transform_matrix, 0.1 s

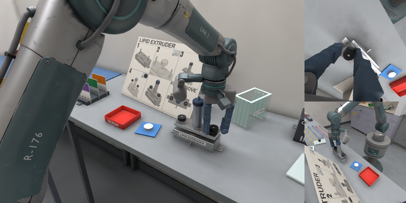R 560 -275 75, 0 0 -100, -15 99 0, 36. Camera -7 -267 473, 84 26 -47, 28 -96 -4
matrix: -0.988 -0.155 0.001 0.560 -0.155 0.988 -0.001 -0.275 0.000 -0.001 -1.000 0.075; gripper: 0.036

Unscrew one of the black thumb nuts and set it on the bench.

matrix: -0.980 -0.200 0.005 0.559 -0.200 0.980 0.001 -0.276 -0.005 0.000 -1.000 0.075; gripper: 0.022
